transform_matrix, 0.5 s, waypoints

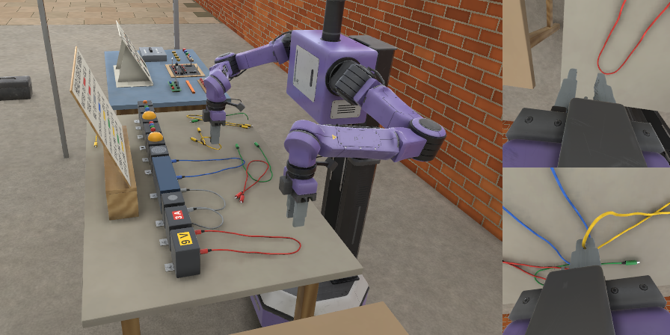R 434 -50 890, 3 0 -100, 2 -100 0, 3. L 358 549 948, 0 0 -100, 2 -100 0, 30. Base. Camera 744 1380 1569, -27 -84 -47, -96 28 5
right matrix: 0.999 0.021 0.031 0.434 0.021 -1.000 -0.003 -0.050 0.031 0.003 -1.000 0.890; gripper: 0.003
left matrix: 1.000 0.023 0.003 0.358 0.023 -1.000 0.004 0.549 0.003 -0.004 -1.000 0.948; gripper: 0.030
base: 0.000 0.000 0.000

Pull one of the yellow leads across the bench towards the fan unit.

right matrix: 1.000 0.022 0.008 0.436 0.022 -1.000 0.004 0.020 0.008 -0.004 -1.000 0.829; gripper: 0.000
left matrix: 1.000 0.023 0.003 0.358 0.023 -1.000 0.003 0.549 0.003 -0.003 -1.000 0.948
